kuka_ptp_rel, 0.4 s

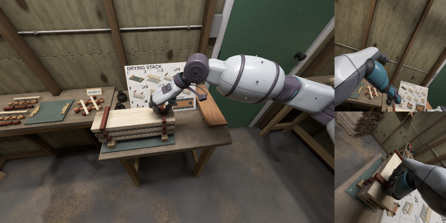R joints 93 49 -76 119 87 -57 -35, 601 -31 1038, 28 4 -96, -12 99 0, 13, tips 22 41 153, 30 75 155, 6 74 155. L joints 32 61 49 127 91 -80 62, 491 442 1440, 44 -73 -51, -90 -36 -26, 119, tips 21 14 152, 30 -130 154, 6 -130 154. Torso joints 498. Base. Camera 183 -9 1467, 68 -7 -73, -11 -99 0

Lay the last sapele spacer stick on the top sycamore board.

R: PTP_REL {A1 -0.22, A2 0.03, A3 -0.06, A4 -0.05, A5 -0.15, A6 0.15, A7 -0.12}
R: GRIP(0.3)
